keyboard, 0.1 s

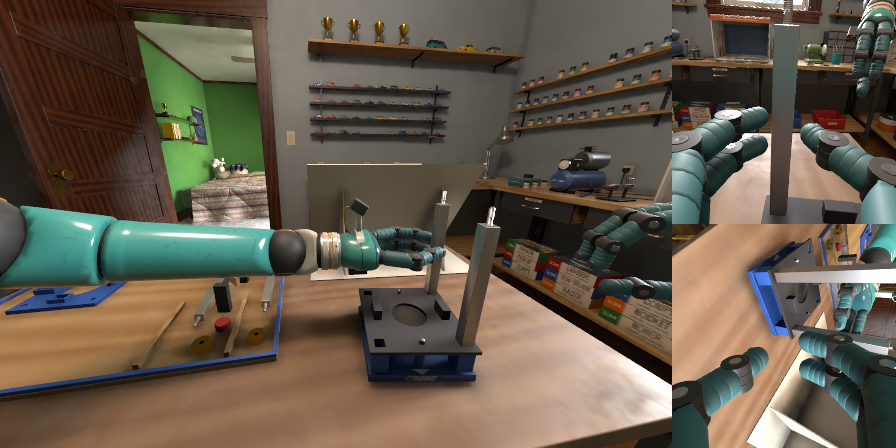R 312 126 229, -75 59 30, -55 -81 22, 22, tips 0 -20 146, 12 19 146, -12 19 146. L 152 146 341, 100 -1 7, 7 1 -100, 23, tips 0 21 145, 12 -20 147, -12 -20 146. Base. Head 19 17. Camera 286, 0 30 96, 100 0 0

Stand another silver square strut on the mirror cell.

R> x1 L> a9 j1 z27 thumb 0 8 0 index 0 -9 0 middle 0 -8 0
